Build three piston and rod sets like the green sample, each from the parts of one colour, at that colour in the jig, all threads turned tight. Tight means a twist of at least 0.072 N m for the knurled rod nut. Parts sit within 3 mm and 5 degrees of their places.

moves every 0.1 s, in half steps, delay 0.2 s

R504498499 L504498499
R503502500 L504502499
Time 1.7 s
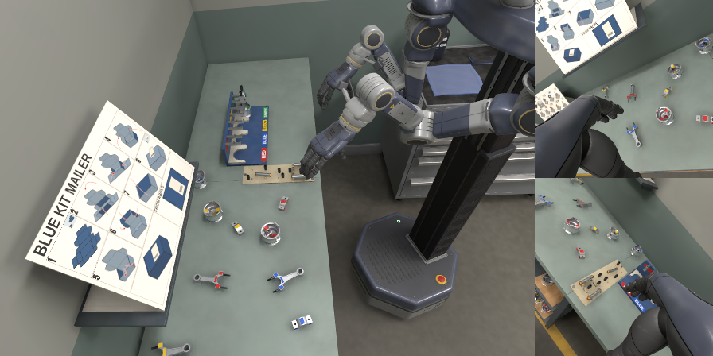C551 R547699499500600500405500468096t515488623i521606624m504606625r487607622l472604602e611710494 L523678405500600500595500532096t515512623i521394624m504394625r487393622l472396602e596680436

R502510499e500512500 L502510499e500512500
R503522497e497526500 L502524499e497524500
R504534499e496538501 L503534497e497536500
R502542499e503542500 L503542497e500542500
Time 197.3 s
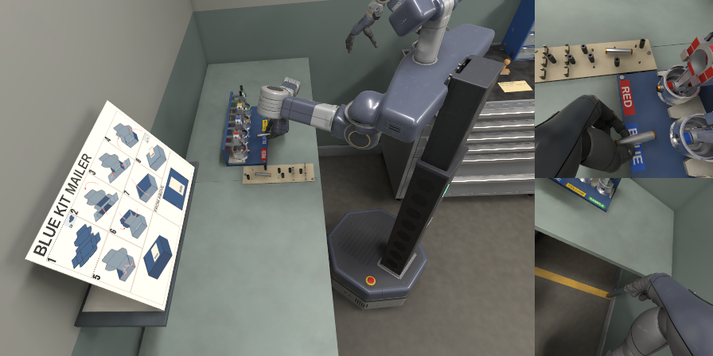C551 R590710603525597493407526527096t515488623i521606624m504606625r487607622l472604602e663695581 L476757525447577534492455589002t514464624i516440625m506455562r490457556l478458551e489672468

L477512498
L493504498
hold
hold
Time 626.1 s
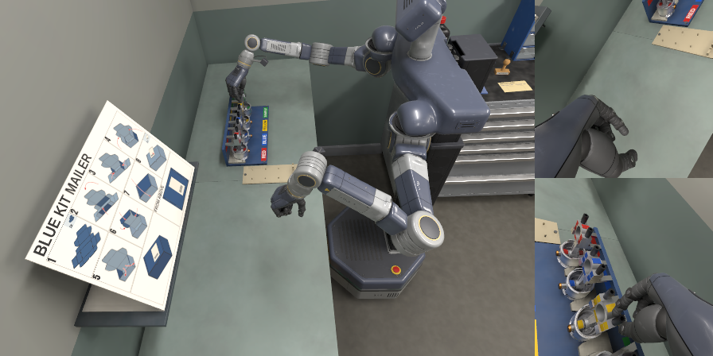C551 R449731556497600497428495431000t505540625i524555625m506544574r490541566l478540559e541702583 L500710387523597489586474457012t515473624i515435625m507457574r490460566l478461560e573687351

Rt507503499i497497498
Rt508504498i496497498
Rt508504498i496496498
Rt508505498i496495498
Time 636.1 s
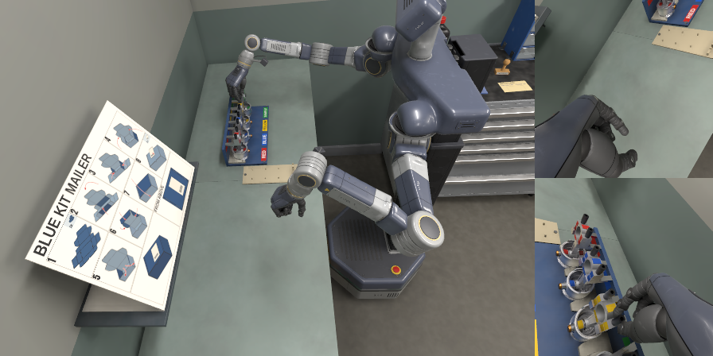C551 R449731556497600497428495431000t507539625i523556626m506544574r490541566l478540559e541702583 L500710387523597489586474457012t515473624i515435625m507457574r490460566l478461560e573687351

Rt508505498
Rt507506498i497495498
Rt507507498
Rt504500500i499501500
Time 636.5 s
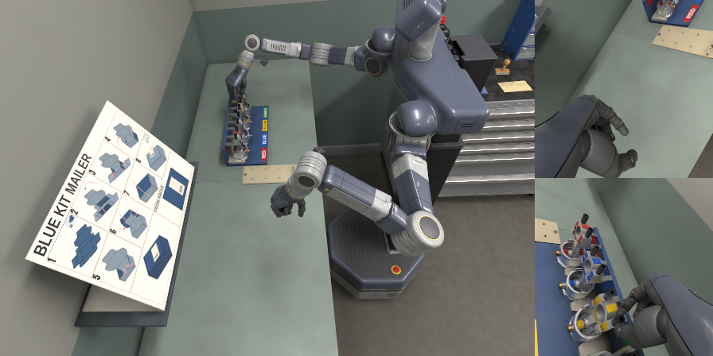C551 R449731556497600497428495431001t512535625i518558626m506544574r490541566l478540559e541702583 L500710387523597489586474457012t515473624i515435625m507457574r490460566l478461560e573687351

Rt503497500i499504500
Rt502496500i499505500
Rt498497500i501503500
R503500500t492499500i506501500
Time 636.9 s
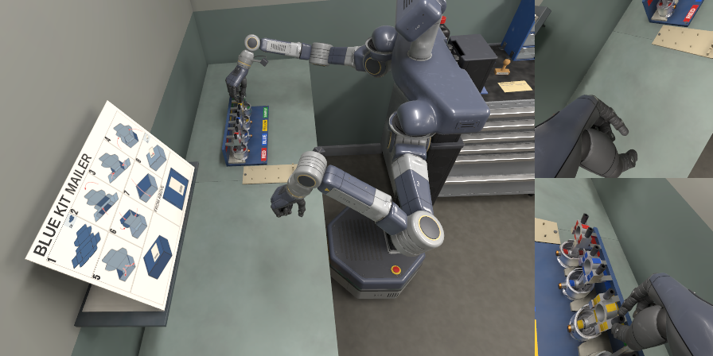C551 R449731556497600497428495431005t516533625i516561626m506544574r490541566l478540559e541702583 L500710387523597489586474457012t515473624i515435625m507457574r490460566l478461560e573687351

Rt488503500i510497500
Rt489506500i511495500
Rt495507500i506494500
Rt501508499i500493499
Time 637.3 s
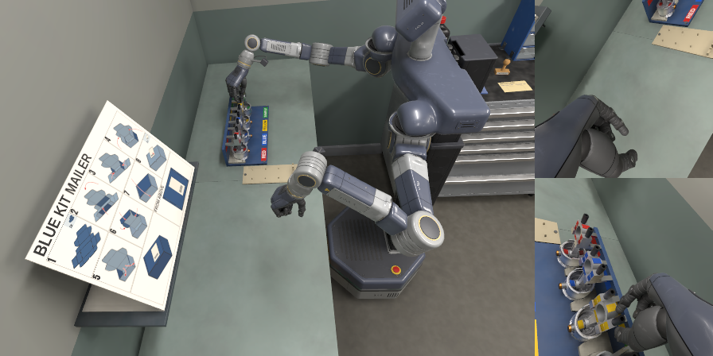C551 R449731556497600497428495431006t507532625i523562626m506544574r490541566l478540559e541702583 L500710387523597489586474457012t515473624i515435625m507457574r490460566l478461560e573687351

Rt506508499i496492498
Rt506507499i495492498
Rt506503500i496496499
hold
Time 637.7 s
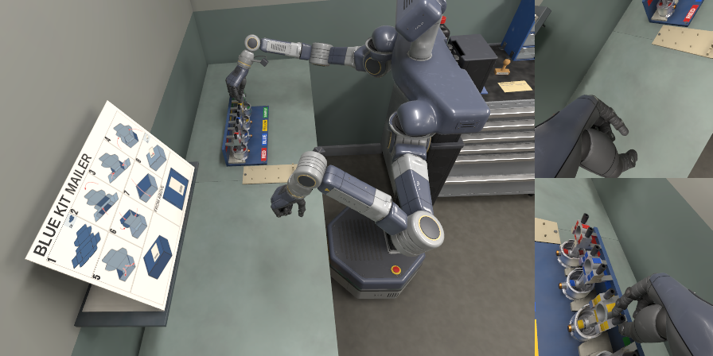C551 R449731556497600497428495431000t505540625i526555625m506544574r490541566l478540559e541702583 L500710387523597489586474457012t515473624i515435625m507457574r490460566l478461560e573687351

Rt507503499i497497498
Rt508504498i497497498
Rt508504498i496497498
Rt508505498i496496498
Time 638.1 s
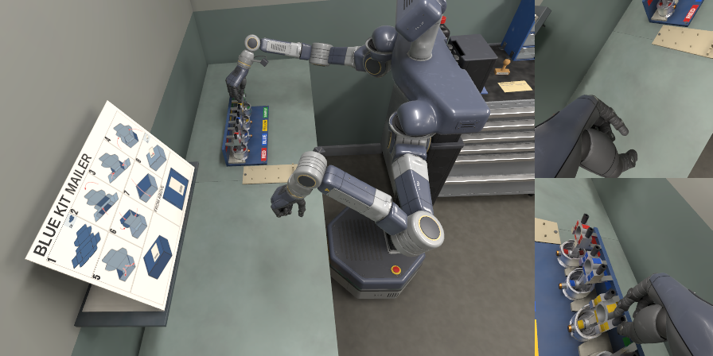C551 R449731556497600497428495431000t507538625i522556625m506544574r490541566l478540559e541702583 L500710387523597489586474457012t515473624i515435625m507457574r490460566l478461560e573687351

Rt508506498i497495498
Ri498494498
hold
Rt503498500i499503500
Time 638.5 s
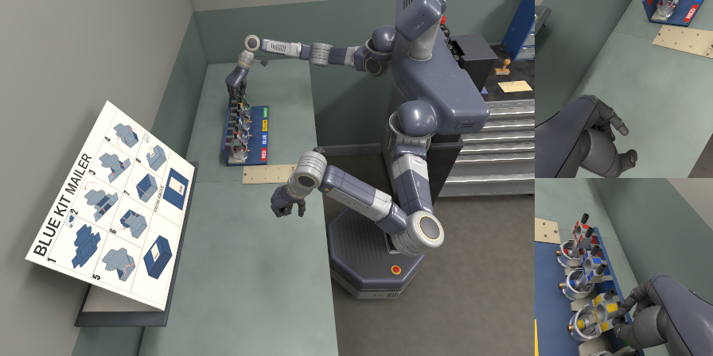C551 R449731556497600497428495431001t513535625i517559625m506544574r490541566l478540559e541702583 L500710387523597489586474457012t515473624i515435625m507457574r490460566l478461560e573687351

Rt502496500i499505500
Rt500496500i500505500
Rt495498500i504502500
Rt490502500i509499500
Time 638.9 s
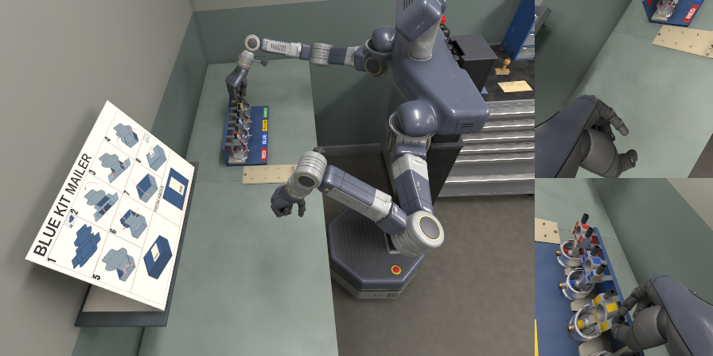C551 R449731556497600497428495431004t516533625i516561625m506544574r490541566l478540559e541702583 L500710387523597489586474457012t515473624i515435625m507457574r490460566l478461560e573687351

Rt488505500i511495500
Rt492506500i508494500
Rt498507499i502493499
Rt504508499i497492499
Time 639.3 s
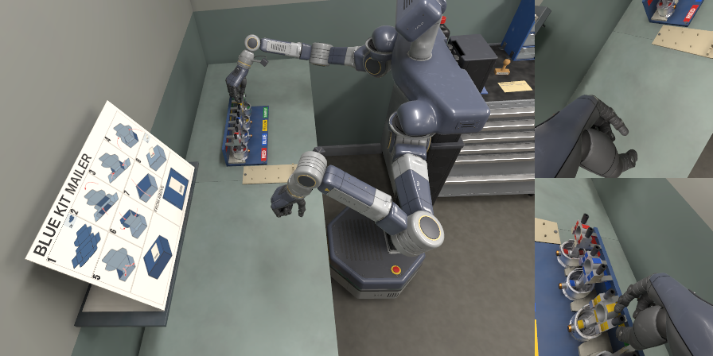C551 R449731556497600497428495431004t505534625i526560626m506544574r490541566l478540559e541702583 L500710387523597489586474457012t515473624i515435625m507457574r490460566l478461560e573687351

Rt506508499i495492498
Rt506504500i496496499
Rt506503500
Rt507503500i498497499
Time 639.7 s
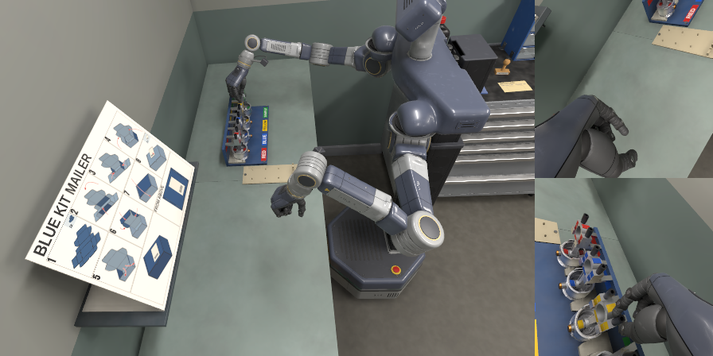C551 R449731556497600497428495431000t505540625i524554625m506544574r490541566l478540559e541702583 L500710387523597489586474457012t515473624i515435625m507457574r490460566l478461560e573687351

Rt507503499i497497499
Rt508504498i496497498
Rt509504498i496496498
Rt509505498i496495498
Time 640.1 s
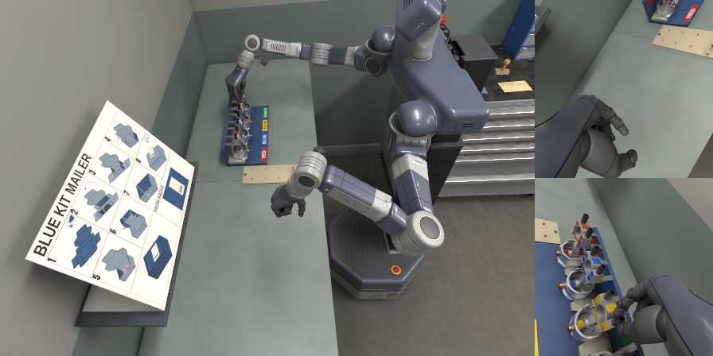C551 R449731556496600497428495431000t508538625i522556626m506544574r490541566l478540559e541702583 L500710387523597489586474457012t515473624i515435625m507457574r490460566l478461560e573687351

hold
Rt507507498
Rt503499500i499501500
Rt502496500i499504500
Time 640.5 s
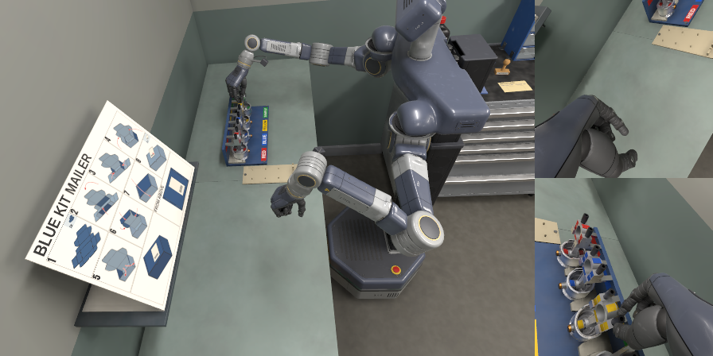C551 R449731556497600497428495431001t514535625i516559626m506544574r490541566l478540559e541702583 L500710387523597489586474457012t515473624i515435625m507457574r490460566l478461560e573687351

Rt501496500i499505500
Rt497497500i502503500
Rt491500500i507500500
Rt488504500i511497500
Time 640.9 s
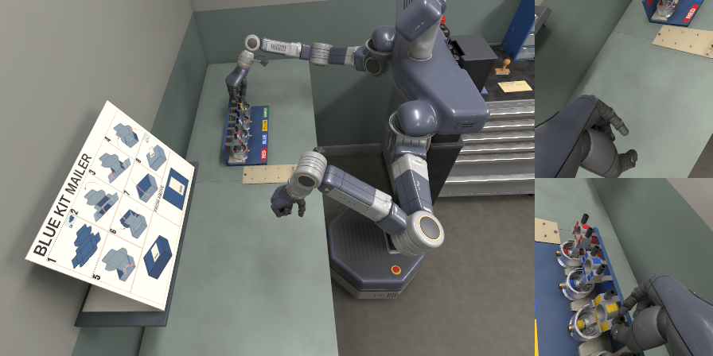C551 R449731556497600497428495431007t516532625i515563626m506544574r490541566l478540559e541702583 L500710387523597489586474457012t515473624i515435625m507457574r490460566l478461560e573687351

Rt490506500i510495500
Rt496507499i504494499
Rt502508499i498493498
Rt506508499i495492498
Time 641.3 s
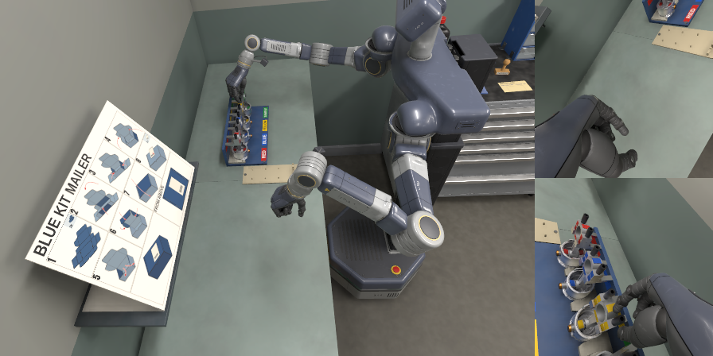C551 R449731556497600497428495431002t504535625i527559626m506544574r490541566l478540559e541702583 L500710387523597489586474457012t515473624i515435625m507457574r490460566l478461560e573687351

Rt507505500
hold
Rt507503500i498497499
Rt507504499i497497499
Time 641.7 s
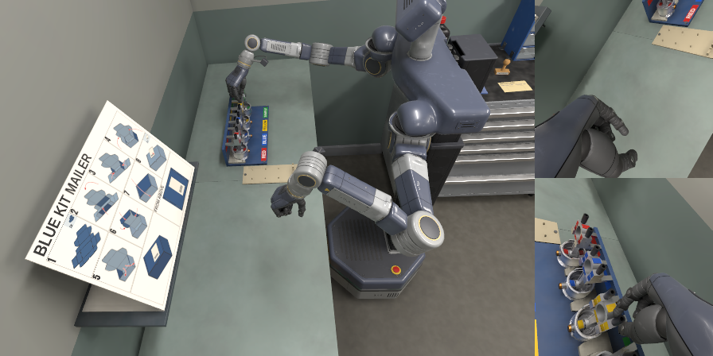C551 R449731556497600497428495431000t506539625i524555625m506544574r490541566l478540559e541702583 L500710387523597489586474457012t515473624i515435625m507457574r490460566l478461560e573687351

Rt507504498i496497498
Rt508504498i496496498
Rt509505498i496495498
Ri497495498
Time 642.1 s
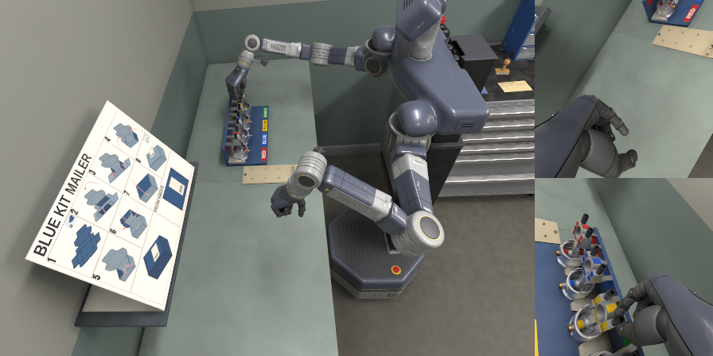C551 R449731556497600497428495431000t508537625i521557626m506544574r490541566l478540559e541702583 L500710387523597489586474457012t515473624i515435625m507457574r490460566l478461560e573687351

Rt507507498
Rt504500500i499501500
Rt503497500i499503500
Rt502495500i499505500
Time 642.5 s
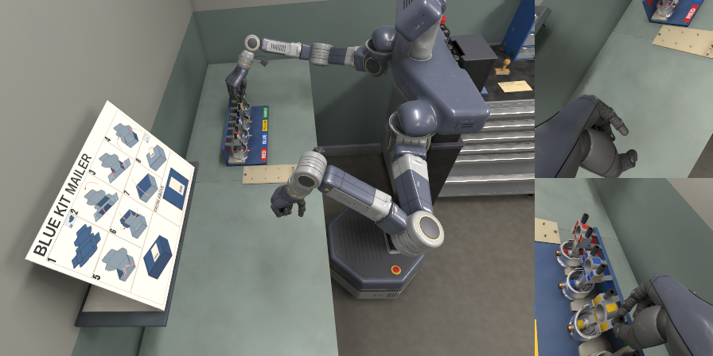C551 R449731556497600497428495431001t514535625i516559625m506544574r490541566l478540559e541702583 L500710387523597489586474457012t515473624i515435625m507457574r490460566l478461560e573687351

Rt499497500i500504500
Rt494499500i505502500
Rt489503500i510498500
Rt488506500i511495500
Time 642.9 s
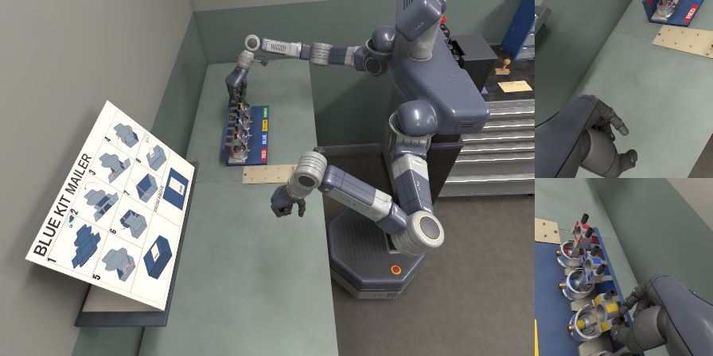C551 R449731556497600497428495431008t515531625i516563626m506544574r490541566l478540559e541702583 L500710387523597489586474457012t515473624i515435625m507457574r490460566l478461560e573687351

Rt493506500i507494500
Rt500507499i501493499
Rt505508499i496492498
Rt507508499i495492498
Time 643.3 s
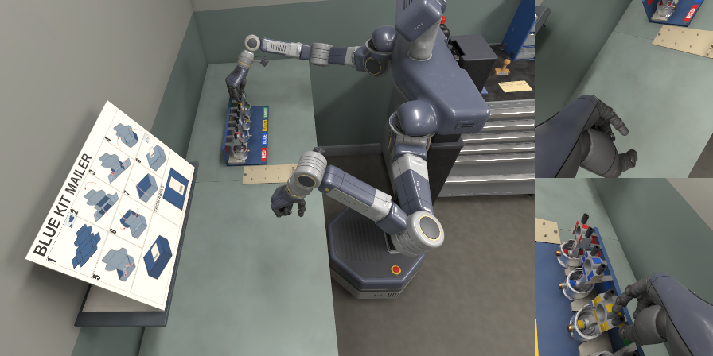C551 R449731556497600497428495431000t503536625i528558626m506544574r490541566l478540559e541702583 L500710387523597489586474457012t515473624i515435625m507457574r490460566l478461560e573687351

Rt506504500i496496499
Rt506503500
Rt507503499
Rt508503499i497497499
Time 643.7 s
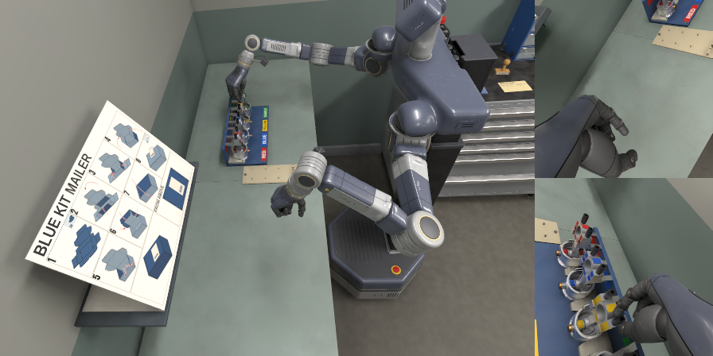C551 R449731556497600497428495431000t506539625i523555625m506544574r490541566l478540559e541702583 L500710387523597489586474457012t515473624i515435625m507457574r490460566l478461560e573687351

Rt508504498i496497498
Rt509505498i496496498
Ri496495498
Rt508507498
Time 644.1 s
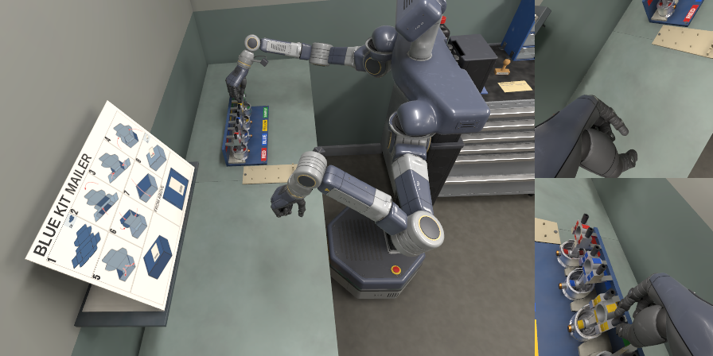C551 R449731556497600497428495431000t509536625i520557626m506544574r490541566l478540559e541702583 L500710387523597489586474457012t515473624i515435625m507457574r490460566l478461560e573687351

hold
Rt503499500i499502500
Rt502496500i499505500
Rt501496500
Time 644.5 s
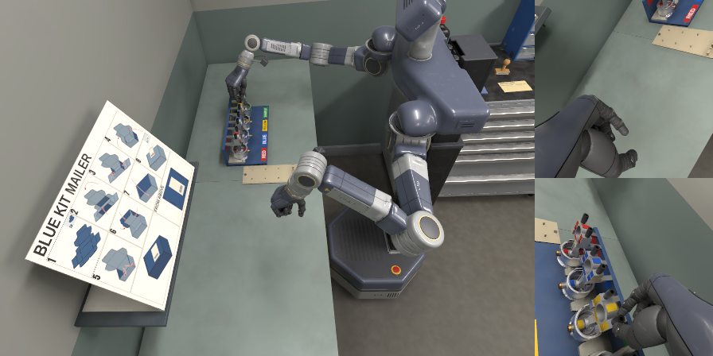C551 R449731556496600497428495431001t515535625i516559626m506544574r490541566l478540559e541702583 L500710387523597489586474457012t515473624i515435625m507457574r490460566l478461560e573687351

Rt496497500i503503500
Rt490501500i508499500
Rt488504500i511496500
Rt491506500i509494500
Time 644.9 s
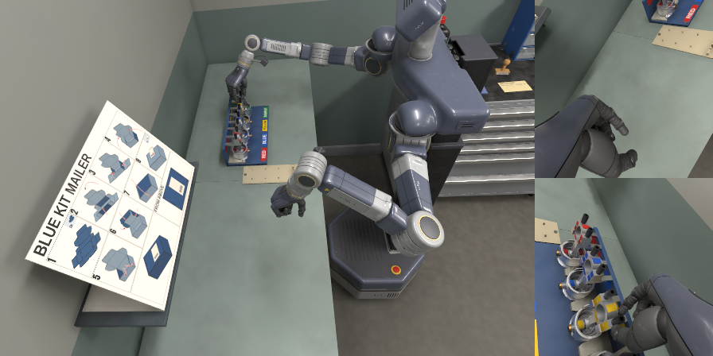C551 R449731556497600497428495431007t515531625i516563626m506544574r490541566l478540559e541702583 L500710387523597489586474457012t515473624i515435625m507457574r490460566l478461560e573687351

Rt497507499i503494499
Rt503508499i498493498
Rt506508499i495492498
Rt507504500i497495499
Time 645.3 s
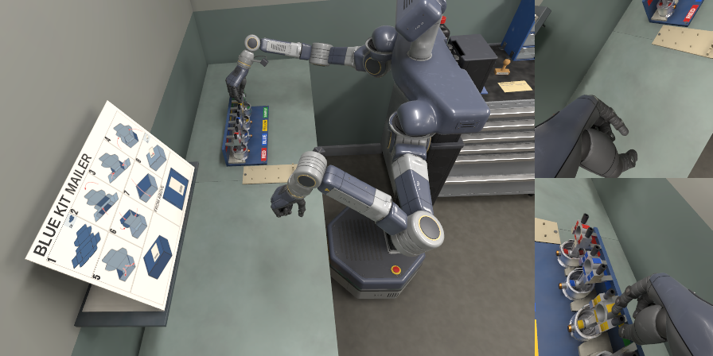C551 R449731556497600497428495431000t504538625i527557625m506544574r490541566l478540559e541702583 L500710387523597489586474457012t515473624i515435625m507457574r490460566l478461560e573687351

Ri497496499
Rt507503500
Rt507504499i497497499
Rt508504498i497497498
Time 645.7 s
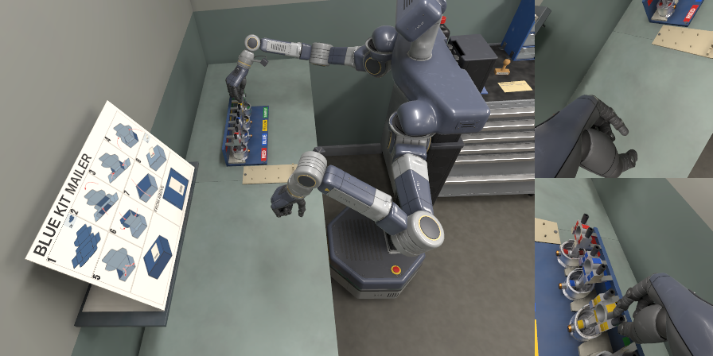C551 R449731556496600497428495431000t506539625i523555625m506544574r490541566l478540559e541702583 L500710387523597489586474457012t515473624i515435625m507457574r490460566l478461560e573687351

Rt509504498i496496498
Ri496495498
Rt508506498i496495498
Rt507507498
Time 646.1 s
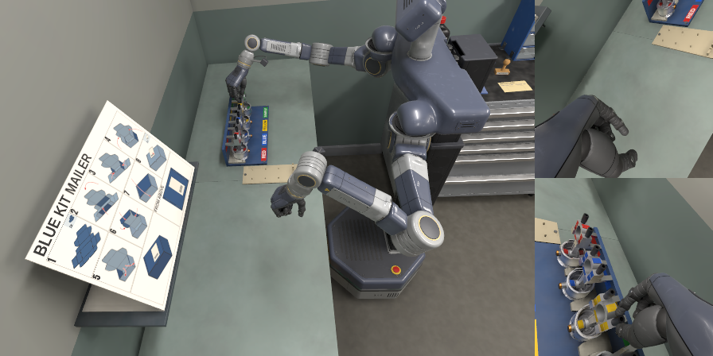C551 R449731556497600497428495431000t510536625i520558625m506544574r490541566l478540559e541702583 L500710387523597489586474457012t515473624i515435625m507457574r490460566l478461560e573687351

Rt504500500i499501500
Rt502497500i499504500
R502500499t502496500i500505500
Rt498496500i501503500
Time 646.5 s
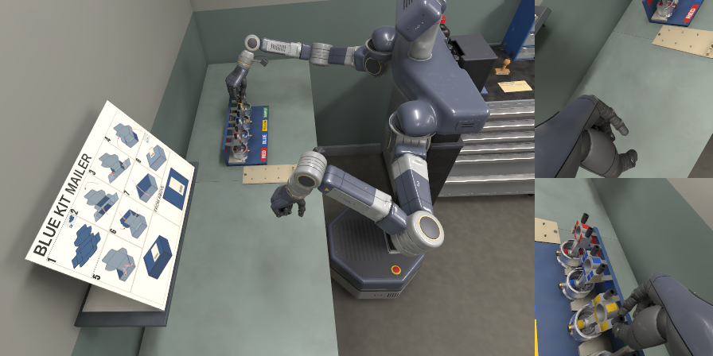C551 R449731557497600497428495431003t515535625i516560626m506544574r490541566l478540559e541702583 L500710387523597489586474457012t515473624i515435625m507457574r490460566l478461560e573687351

Rt493499500i506501500
Rt488503500i510497500
Rt489506500i511495500
Rt494507500i506494500
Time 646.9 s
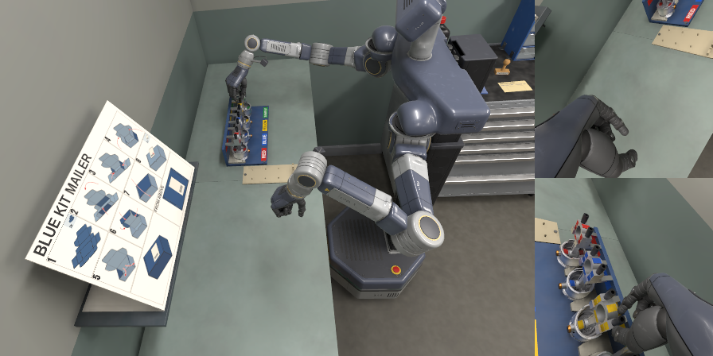C551 R449731556497600497428495431008t511531625i519563626m506544574r490541566l478540559e541702583 L500710387523597489586474457012t515473624i515435625m507457574r490460566l478461560e573687351

Rt501508499i500493499
Rt506508499i496492498
Rt507507499i495492498
R503498500t507503500i497496499
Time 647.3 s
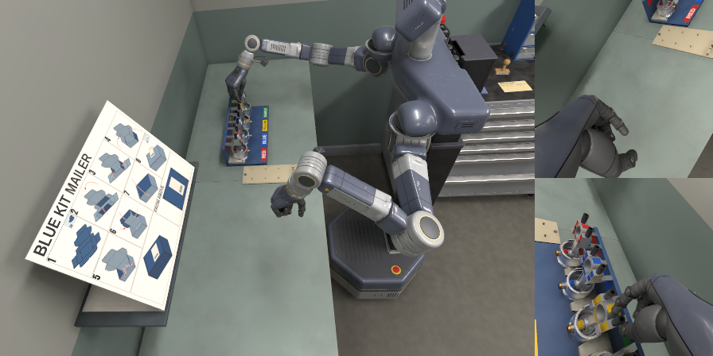C551 R449731556497600497428495431000t504539625i526556625m506544574r490541566l478540559e541702583 L500710387523597489586474457012t515473624i515435625m507457574r490460566l478461560e573687351

Ri497497499
Rt507503499i497497498
Rt507504498i496497498
Rt508504498i496496498
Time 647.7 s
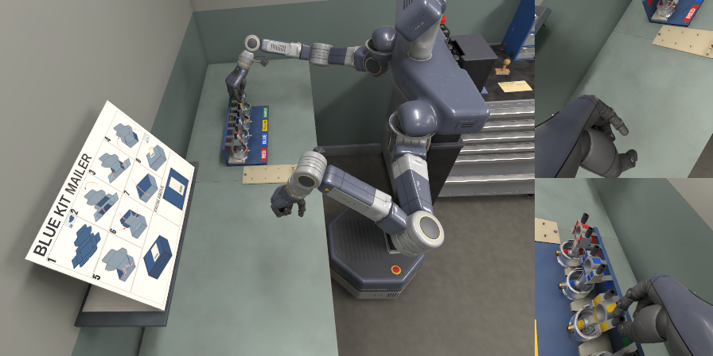C551 R449731556497600497428495431000t506539625i523555626m506544574r490541566l478540559e541702583 L500710387523597489586474457012t515473624i515435625m507457574r490460566l478461560e573687351

Rt509505498i496496498
Ri496495498
Rt507507498
Rt506507498
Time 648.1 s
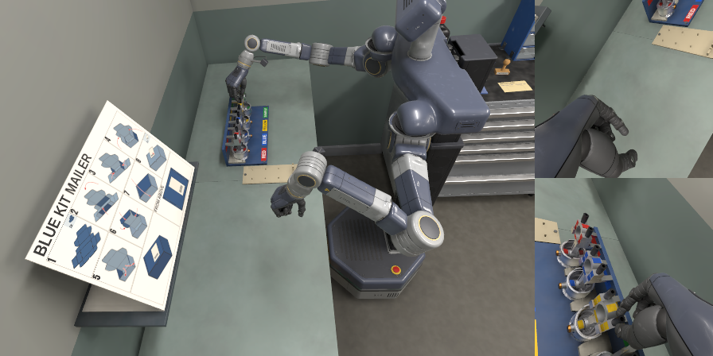C551 R449731556497600497428495431001t511536625i518558625m506544574r490541566l478540559e541702583 L500710387523597489586474457012t515473624i515435625m507457574r490460566l478461560e573687351

Rt503498500i500502500
Rt502495500i499505500
Rt500496500i500505500
Rt495498500i504503500
